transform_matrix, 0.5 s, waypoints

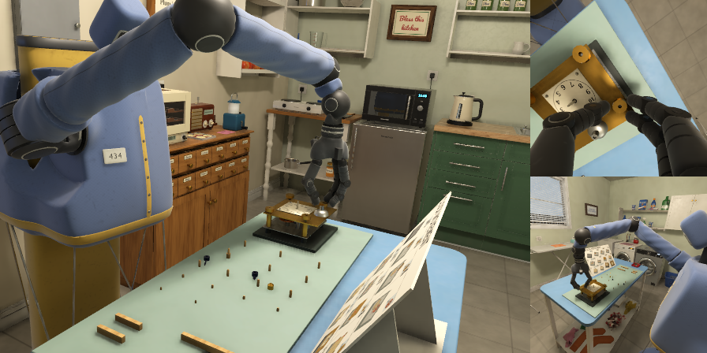R 652 272 108, -1 -1 -100, 51 86 -1, 26, tips 0 -25 177, 15 23 178, -15 23 178. Base. Camera 1141 -782 472, -53 81 -26, 82 57 8
matrix: -0.859 0.512 -0.005 0.652 0.512 0.859 -0.007 0.272 0.001 -0.009 -1.000 0.108; gripper: 0.026; thumb: 0.000 -0.025 0.177; index: 0.015 0.023 0.178; middle: -0.015 0.023 0.178
base: 0.000 0.000 0.000

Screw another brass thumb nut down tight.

matrix: -0.904 -0.428 -0.003 0.653 -0.428 0.904 -0.007 0.270 0.006 -0.005 -1.000 0.108; gripper: 0.028; thumb: 0.000 -0.026 0.177; index: 0.015 0.025 0.178; middle: -0.015 0.024 0.178
